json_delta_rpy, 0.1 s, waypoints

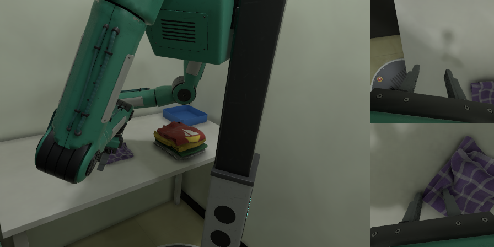R 498 -149 13, -4 0 -100, -100 -7 4, 40. L 342 62 93, 26 22 -94, 65 -76 1, 49. Base. Camera -182 719 603, 29 -88 -38, -93 -35 9

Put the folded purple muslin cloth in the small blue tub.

{"right": {"position": {"x": -8.3, "y": -0.3, "z": -3.2}, "rotation": {"roll": -0.1, "pitch": 0.7, "yaw": 0.1}, "grip": 0.29}, "left": {"position": {"x": -0.5, "y": -0.7, "z": 0.8}}, "base": {"forward": -0.1, "left": 0.0, "turn_left": 0.0}}
